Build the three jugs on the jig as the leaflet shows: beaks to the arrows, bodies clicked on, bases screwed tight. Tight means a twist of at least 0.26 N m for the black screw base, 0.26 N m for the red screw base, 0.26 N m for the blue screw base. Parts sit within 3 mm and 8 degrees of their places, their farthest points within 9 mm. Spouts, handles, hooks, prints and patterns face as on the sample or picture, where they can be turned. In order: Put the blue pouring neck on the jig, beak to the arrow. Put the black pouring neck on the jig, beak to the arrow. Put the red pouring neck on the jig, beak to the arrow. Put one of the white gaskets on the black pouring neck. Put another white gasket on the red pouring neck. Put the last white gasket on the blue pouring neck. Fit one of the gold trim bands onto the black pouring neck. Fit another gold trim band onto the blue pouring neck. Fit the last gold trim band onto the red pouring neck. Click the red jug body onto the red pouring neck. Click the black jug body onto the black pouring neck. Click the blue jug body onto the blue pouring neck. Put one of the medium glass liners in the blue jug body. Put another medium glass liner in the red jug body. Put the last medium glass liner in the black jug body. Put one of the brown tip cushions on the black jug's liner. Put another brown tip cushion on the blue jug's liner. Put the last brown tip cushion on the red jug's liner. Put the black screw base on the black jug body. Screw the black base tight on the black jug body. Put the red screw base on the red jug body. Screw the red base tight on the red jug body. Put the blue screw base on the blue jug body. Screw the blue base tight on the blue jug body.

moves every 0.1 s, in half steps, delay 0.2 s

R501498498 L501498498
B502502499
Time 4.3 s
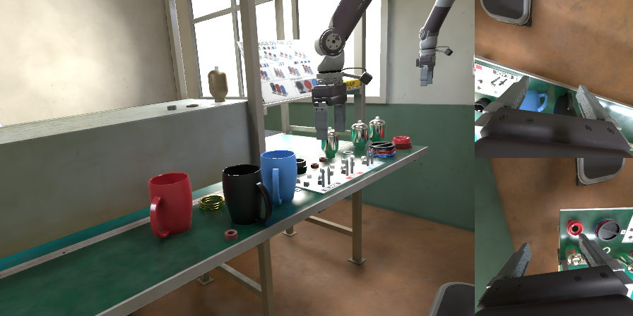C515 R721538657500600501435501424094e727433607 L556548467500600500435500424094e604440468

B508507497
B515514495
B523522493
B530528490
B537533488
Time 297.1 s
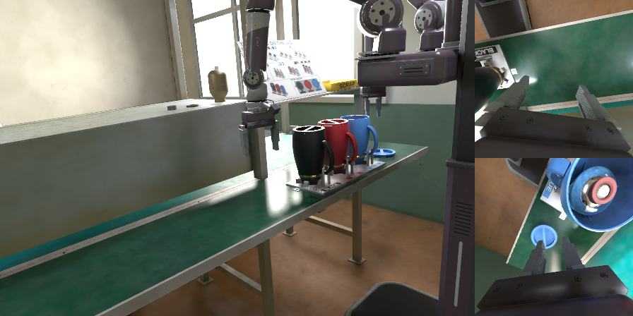C515 R642565614500600499401500517034e645439609 L511566509500600500406500465094e529441504

R542592531503506500500
R536586525503506500500
R527574518502506501500
R516556509
R508538503
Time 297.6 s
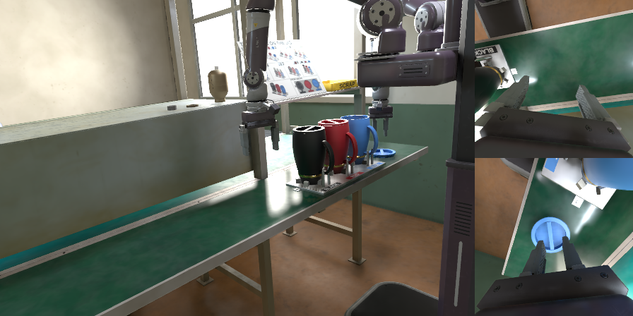C515 R654590623500600500403500524034e655463621 L511566509500600500406500465094e529441504

R502518501501500498500
hold
hold
hold
hold
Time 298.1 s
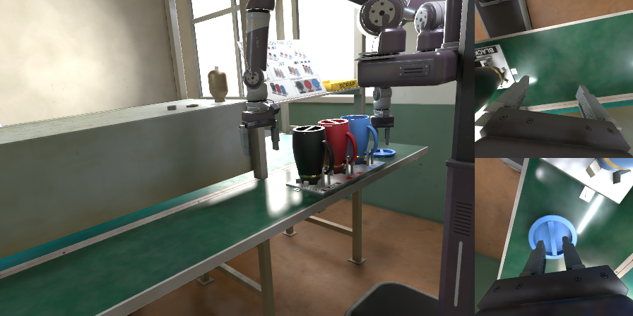C515 R656599625500600500403500526034e656472622 L511566509500600500406500465094e529441504

hold
hold
R500500497
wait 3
R506516502500506500500
R509534504500512500500
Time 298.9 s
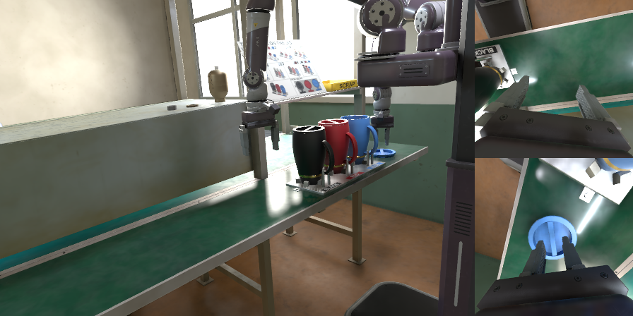C515 R655599624500600500403500526034e656472622 L511566509500600500406500465094e529441504

R508538503500510500500
R503534502
R503528500502502501500
R501520498
hold
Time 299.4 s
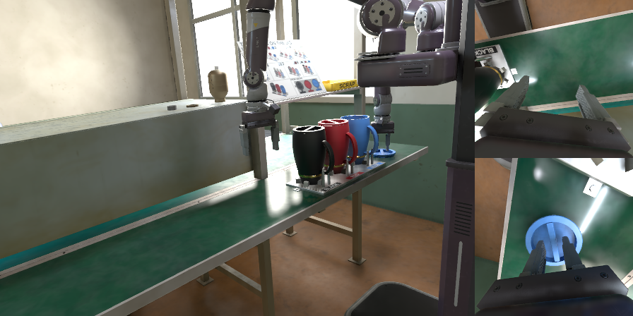C515 R657607625500600500405500532034e657480622 L511566509500600500406500465094e529441504

hold
hold
R501500498500500500466
hold
hold
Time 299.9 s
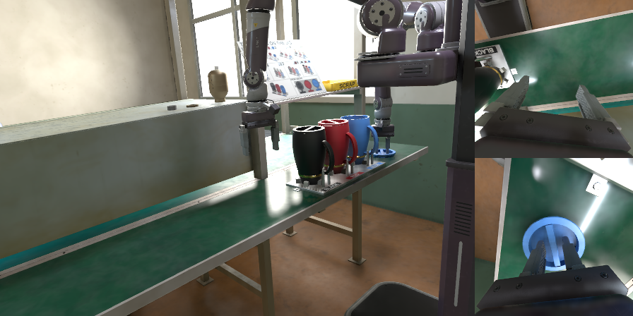C515 R657610625500600500405500532034e658483622 L511566509500600500406500465094e529441504

hold
hold
hold
R500486500
R498470499
R494446495500496500500
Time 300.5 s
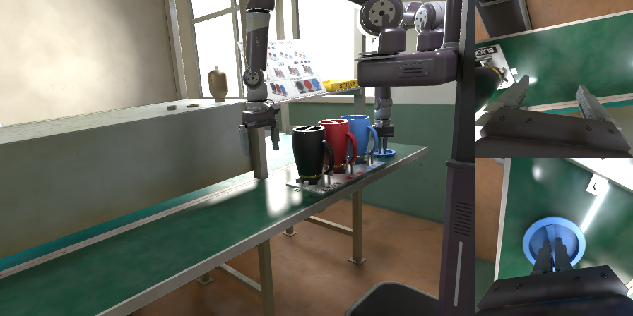C515 R657610625500600500405500532011e658482622 L511566509500600500406500465094e529441504

R488424493500492500500
R479408492500488500500
R473402490500484500500
R470400487497484500500
R468400486497484500500
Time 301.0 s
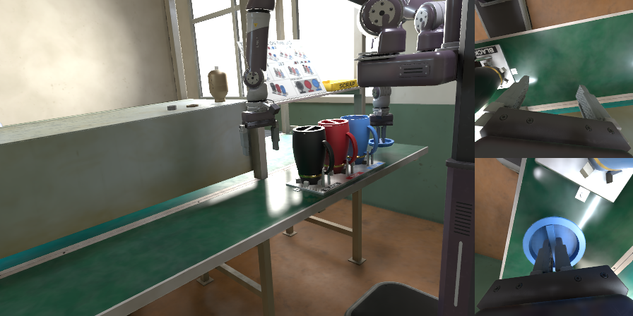C515 R653591624500600501403500526011e653462620 L511566509500600500406500465094e529441504

R468400489498482499500e478410453
R468402489500482500500e483412442
R463406482500480500500e481418441
R453412482497474500500
R442432481497468500500
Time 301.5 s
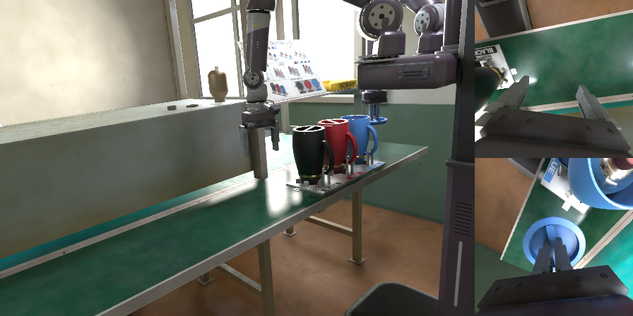C515 R645568622500600501401500512011e649442610 L511566509500600500406500465094e530442503

R434456478499466502500
R430474477500464500500
R430486477500464500500
R430490477499464502500
R432492477499464502500
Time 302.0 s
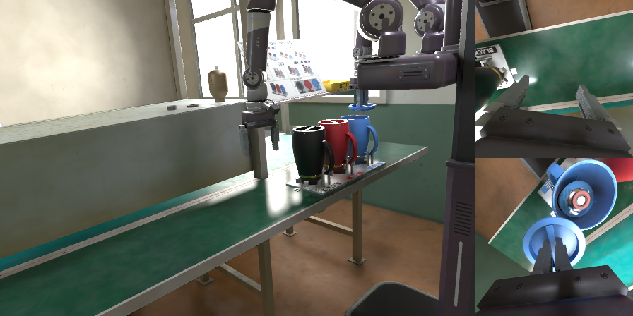C515 R629552616500600501401500484011e639429598 L511566509500600500406500465094e530441503

R440494480499468502500
R450498483499472502500
R464504488499480502500
R477508490500488500500
R491504496500494500500
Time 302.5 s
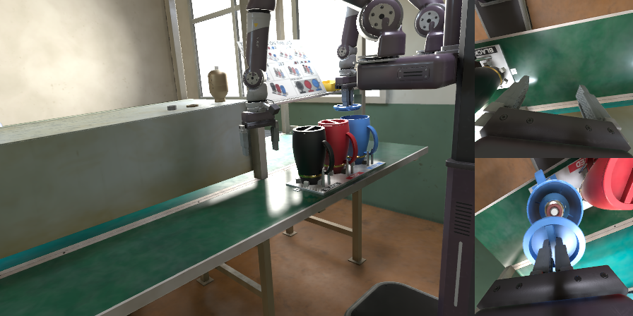C515 R611551611500600500412500453011e628429591 L511566509500600500406500465094e530441503

hold
R503498500
hold
hold
hold
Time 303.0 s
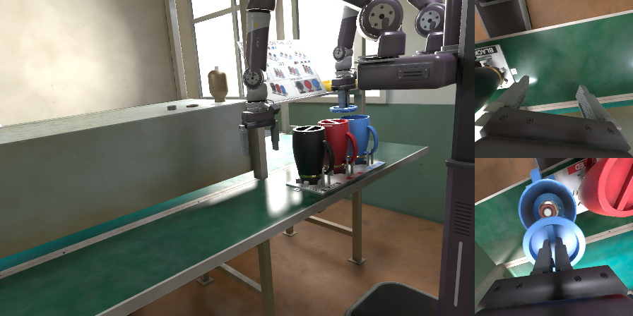C515 R609552610500600500414500450011e627430591 L511566509500600500406500465094e530441503

hold
hold
hold
hold
R504498501
hold
R503498500
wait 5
R514502481
R525506464
R530508453
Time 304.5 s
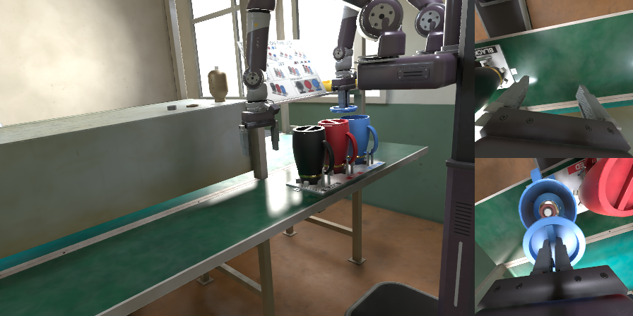C515 R609552610500600500414500450011e627430591 L511566509500600500406500465094e530441503

R530508453
R525506464
R518506476
R511510486
R505512494
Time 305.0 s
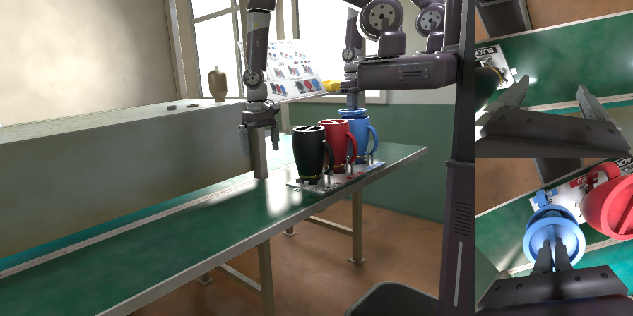C515 R615555600500600500413500450011e627430588 L511566509500600500406500465094e530441503

R503512500
R502508501
R503506500502500501500
R503506500
hold
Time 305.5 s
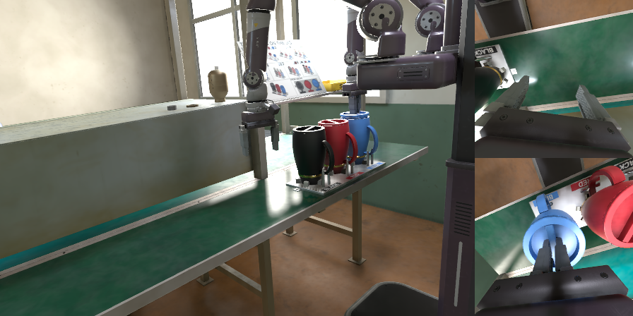C515 R616558598500600500413500450011e625432589 L511566509500600500406500465094e530441503

hold
hold
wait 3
R501502498500524500500e492504507 Le501500498
R501504498500552500500
R501502498502578501500
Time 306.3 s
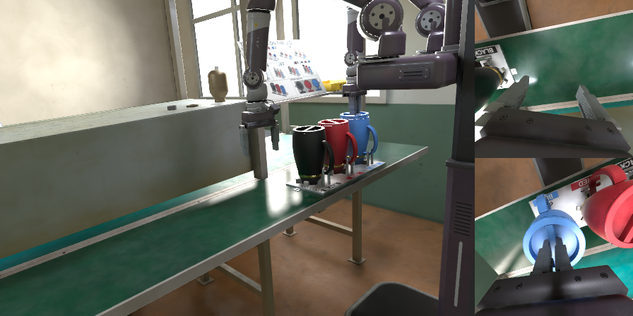C515 R616558598500600500413500450011e625433589 L511566509500600500406500465094e530442503

R501502498500596500500
R503502500500602500500
R503502500500604500500
R503502500501604498500
R503502500501604498500
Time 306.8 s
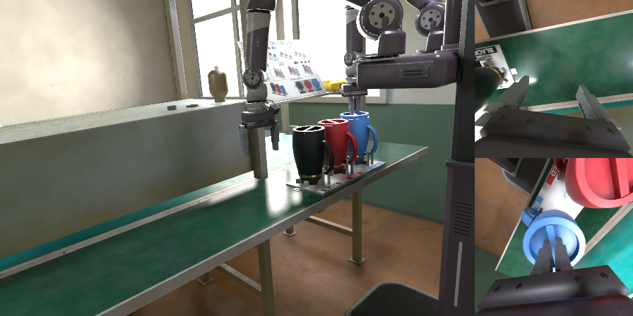C515 R616558598499600500404500529011e624432591 L511566509500600500406500465094e530442503

R503502500501604498500
R504502498501604498500
R504502498500602500500
R507502498500602500500
R505502496500600500500
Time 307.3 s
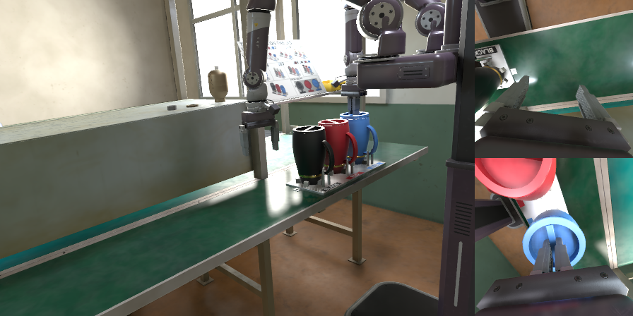C515 R615558598499600500461500592011e623432592 L511566509500600500406500465094e530441503

R504502498498598499500
R504502498498574499500
R504502498498546499536
R505502496498520499500
hold
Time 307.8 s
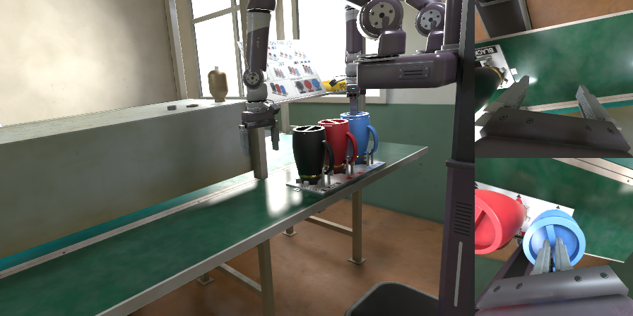C515 R615559599499600501549500587011e623432592 L511566509500600500406500465094e530442503

R504500498500500500500
R503496500500498500500
R504484498500488500500
R504472498500474500500
R504478498500458500500
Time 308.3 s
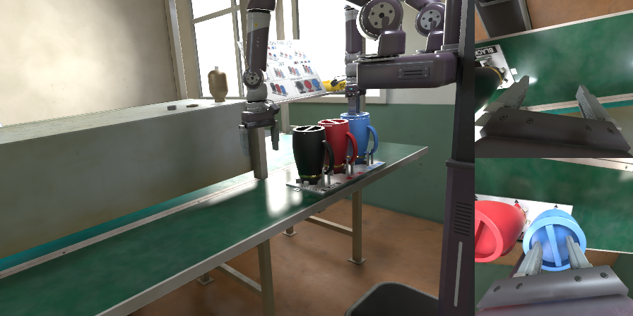C515 R616558598500600500553500585047e623431592 L511566509500600500406500465094e530441503

R504494498500442500500
R504500498500422500500
R503500500500404500500
R503498500499396502500
R504500498499396502500
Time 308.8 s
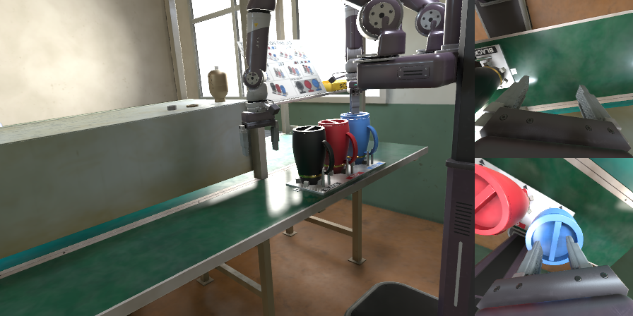C515 R616555598500600500511500599047e623429592 L511566509500600500406500465094e530441503

R504500498500396500500
R503500500500396500500
R503500500500396500500
R503498500500396500500
R504498498500398500500
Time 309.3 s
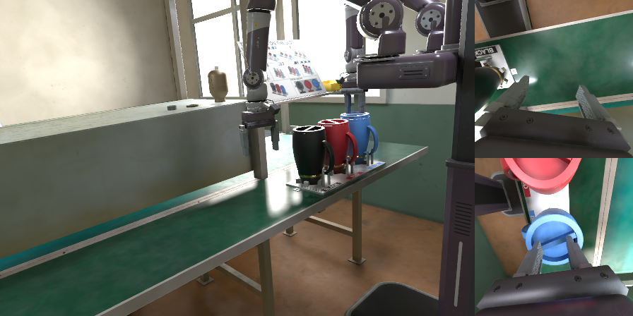C515 R616555598500600500424500565047e623429592 L511566509500600500406500465094e530441503

R504500498499398502500
R502500497499396502500e508504493 Le499500502
R503500500500396500500
R503498500500396500500
R502498501500396500500
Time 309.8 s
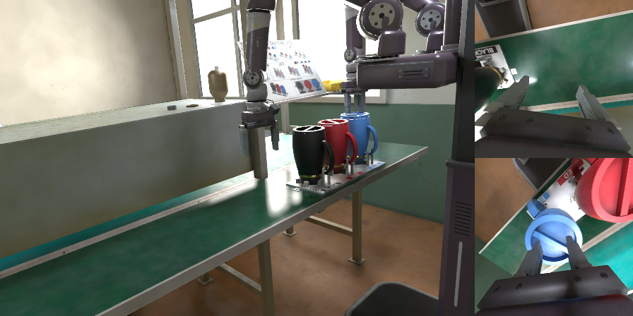C515 R616555598500600500404500473047e623429591 L511566509500600500406500465094e530441503

R503500500500396500500
R502498501499396502500
R503498500499396502500
R503500500500398500500
R503498500500398500500e498500499
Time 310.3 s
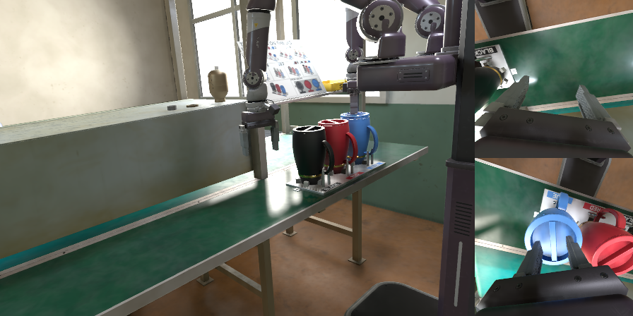C515 R616555598500600501469500405047e623429591 L511566509500600500406500465094e530441503

R503498500500396500500e498500499
R503498500500396500500e497500500
R503500500500396500500e497500500
R501500498500396500500e497500500
R503500500500396500500e498500499
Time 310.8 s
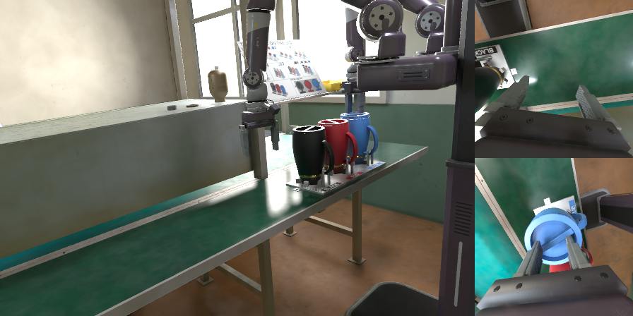C515 R616555598500600500562500421047e623429592 L511566509500600500406500465094e530441503

R503498500500396500500e500500500
R503498500499396502500e500500500
R503498500499404502500e500500500
R503502500500416500500e498502499
R503514500500440500500
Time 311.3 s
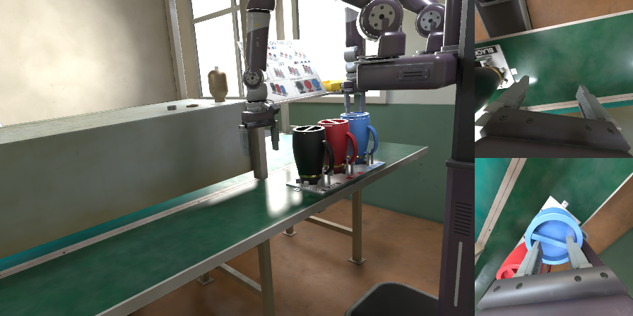C515 R616555598500600500599500517047e623429592 L511566509500600500406500465094e529441504

R503522500500466500500
R503518500502484501500
R504510498502492501500
hold
hold
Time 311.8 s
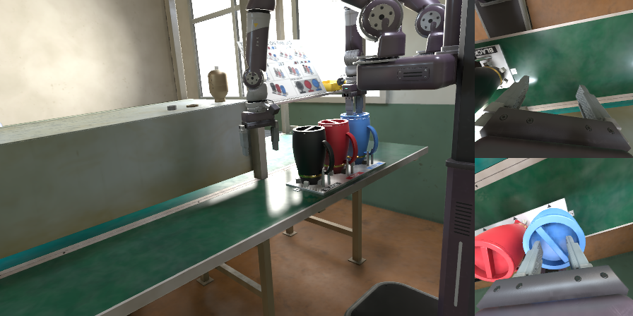C515 R616559598500600500584500555047e623433591 L511566509500600500406500465094e530441503

R500498500
R500498500499500502460
R503500500499500502460
R504500498500500500460
R503500500500500500486
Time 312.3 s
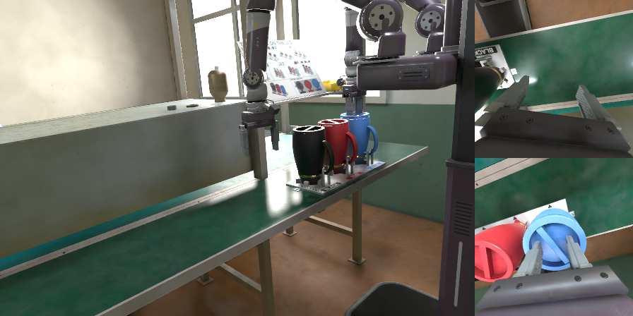C515 R616559598499600500583500555029e623433592 L511566509500600500406500465094e530441504

R503498500
hold
hold
hold
R503498500500526500500
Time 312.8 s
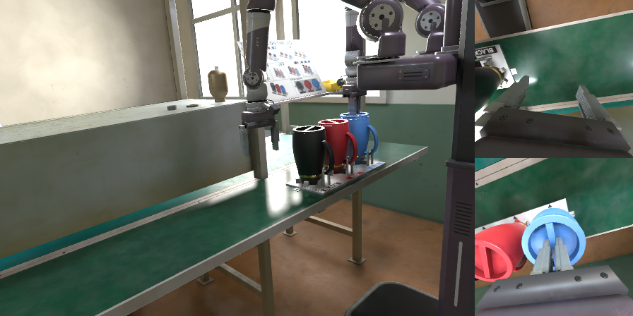C515 R616559598500600500583500555011e623433592 L511566509500600500406500465094e530441503

R501498498500556500500
R502500497500580500500
R502500497500594500500
R502500497500602500500
R501500498498604499500
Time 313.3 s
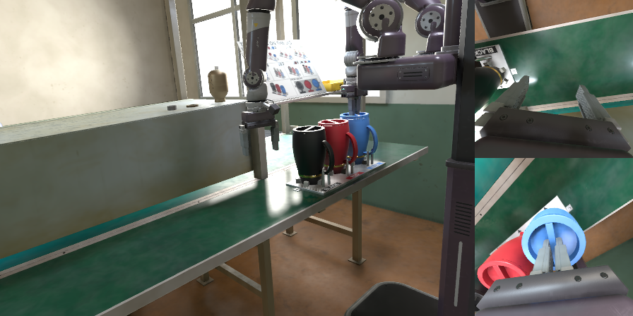C515 R616559598499600500600501503011e623433591 L511566509500600500406500465094e530441503

R501500498498604499500
R501500498500602500500
R502500497500602500500
R502500497500604500500
R504500498499604502500
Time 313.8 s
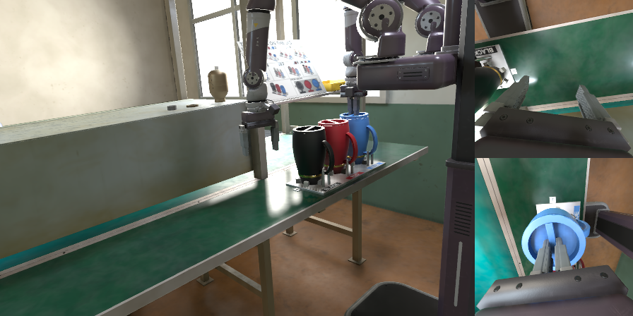C515 R615559599500600501566500425011e622433592 L511566509500600500406500465094e530441503

R503500500499604502500
R503500500499604502500
R504500498500602500500
R504500498502602501500
R505500496502604501500
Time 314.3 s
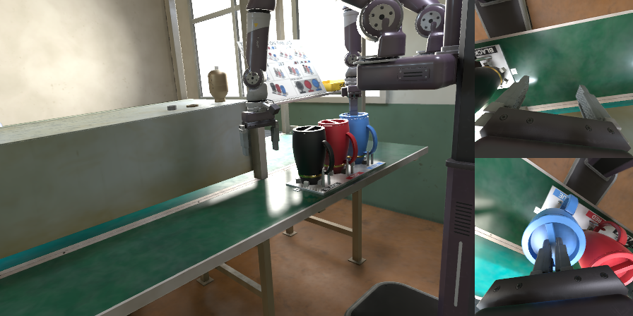C515 R615559599500600500474500404011e622433593 L511566509500600500406500465094e530441503

R507500498502604501500
R507500498500604503500
R505500496502604501500
R504498498500604500500
R503498500500602500500
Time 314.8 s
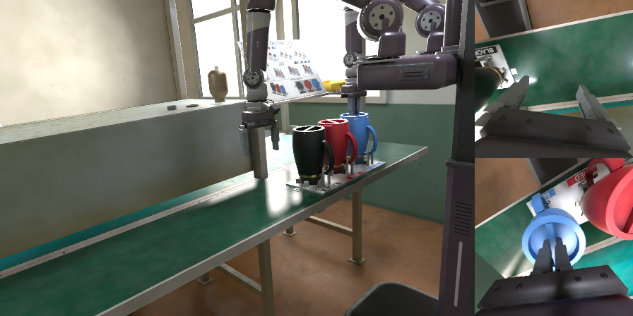C515 R616560599500600501402500478011e622433593 L511566509500600500406500465094e530441503

R504498498500602500500
R504498498500604500500
R504498498500604500500
R505498496500602500500
R505498496500604500500
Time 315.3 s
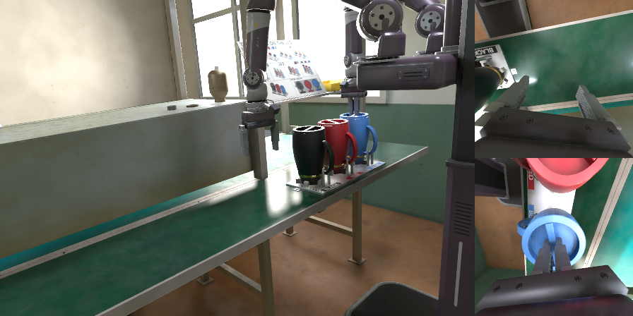C515 R616560599500600501421500562011e623433592 L511566509500600500406500465094e530441503

R504498495500604500500
R504498495500604500500
R504498495500602500500
R504498495500598500500
R504498495500576500500
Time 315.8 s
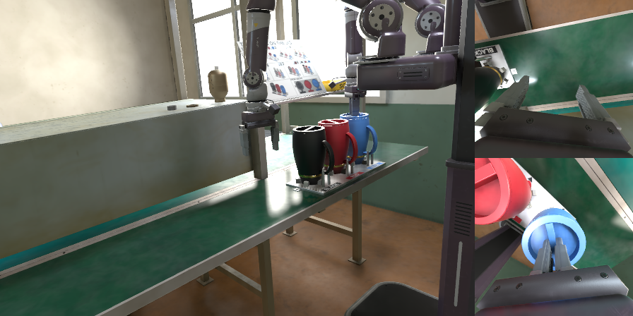C515 R616560599500600501517499599011e623433592 L511566509500600500406500465094e530441503

R504498495500548500500
R504498495499522502500
hold
hold
hold
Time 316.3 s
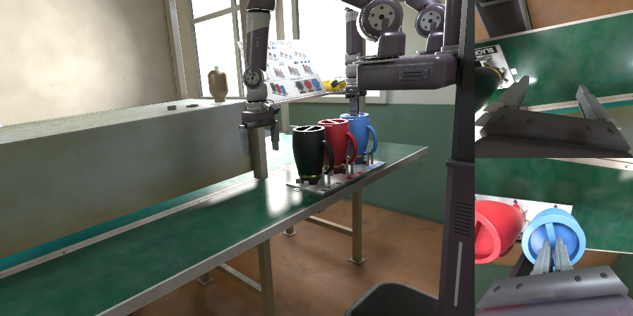C515 R616560599500600501555500584011e623434591 L511566509500600500406500465094e530441503

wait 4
R502498497500500500536
hold
hold
hold
R502490501500492500500
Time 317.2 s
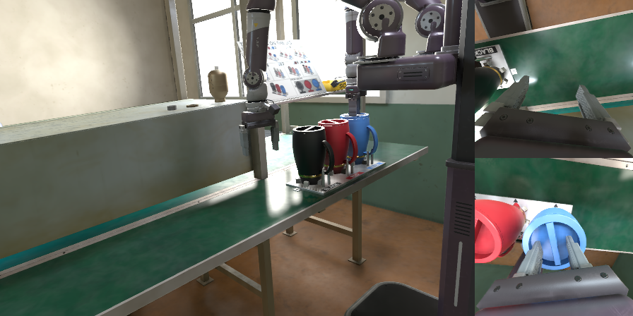C515 R616560598500600501554500584047e623433591 L511566509500600500406500465094e530441503

R500474503500482500500
R500474500500468500500
R501488498499452502500
R503496500499432502500
R504498498500410500500
